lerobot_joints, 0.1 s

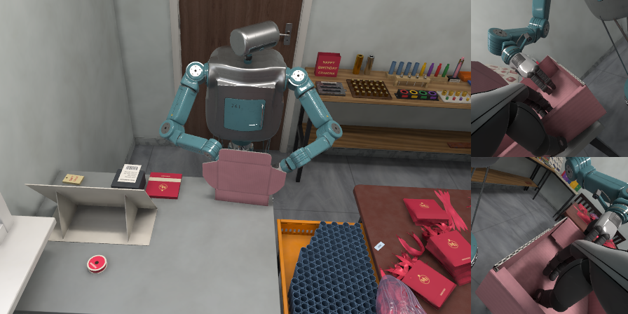R joints 54 23 -51 96 71 -77 -40, 462 -33 797, 0 0 -100, -3 100 0, 27, tips 16 25 123, 21 66 124, 4 67 125. L joints 58 36 -52 91 91 -72 -55, 494 110 816, -1 -12 -99, 4 99 -12, 45, tips 15 -17 124, 21 -76 125, 4 -79 125. Torso joints 234. Base. Camera 1774 -56 2041, -77 1 -64, -2 100 5
{"right_j1.pos": 53.5, "right_j2.pos": 22.9, "right_j3.pos": -51.0, "right_j4.pos": 96.2, "right_j5.pos": 70.9, "right_j6.pos": -77.2, "right_j7.pos": -39.6, "right_grip.pos": 28, "right_thumb_x.pos": 15.8, "right_thumb_y.pos": 24.9, "right_thumb_z.pos": 123.5, "right_index_x.pos": 20.7, "right_index_y.pos": 65.8, "right_index_z.pos": 124.5, "right_middle_x.pos": 4.0, "right_middle_y.pos": 67.1, "right_middle_z.pos": 124.6, "left_j1.pos": 58.3, "left_j2.pos": 35.9, "left_j3.pos": -51.8, "left_j4.pos": 90.9, "left_j5.pos": 91.3, "left_j6.pos": -71.7, "left_j7.pos": -54.8, "left_grip.pos": 47, "left_thumb_x.pos": 15.4, "left_thumb_y.pos": -17.3, "left_thumb_z.pos": 124.3, "left_index_x.pos": 20.9, "left_index_y.pos": -76.4, "left_index_z.pos": 125.3, "left_middle_x.pos": 4.1, "left_middle_y.pos": -78.7, "left_middle_z.pos": 124.8, "t1.pos": 234.4, "forward.pos": 0.0, "left.pos": 0.0, "turn_left.pos": 0.0}

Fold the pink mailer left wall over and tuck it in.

{"right_j1.pos": 52.6, "right_j2.pos": 23.0, "right_j3.pos": -51.3, "right_j4.pos": 95.3, "right_j5.pos": 70.6, "right_j6.pos": -76.3, "right_j7.pos": -40.7, "right_grip.pos": 13, "right_thumb_x.pos": 15.7, "right_thumb_y.pos": 29.6, "right_thumb_z.pos": 123.3, "right_index_x.pos": 20.7, "right_index_y.pos": 65.1, "right_index_z.pos": 124.5, "right_middle_x.pos": 4.0, "right_middle_y.pos": 67.3, "right_middle_z.pos": 124.8, "left_j1.pos": 60.3, "left_j2.pos": 35.1, "left_j3.pos": -53.8, "left_j4.pos": 90.7, "left_j5.pos": 88.7, "left_j6.pos": -74.1, "left_j7.pos": -53.5, "left_grip.pos": 38, "left_thumb_x.pos": 15.4, "left_thumb_y.pos": -22.3, "left_thumb_z.pos": 123.4, "left_index_x.pos": 20.9, "left_index_y.pos": -71.4, "left_index_z.pos": 124.3, "left_middle_x.pos": 4.1, "left_middle_y.pos": -75.6, "left_middle_z.pos": 124.8, "t1.pos": 233.7, "forward.pos": 0.1, "left.pos": 0.0, "turn_left.pos": 0.0}
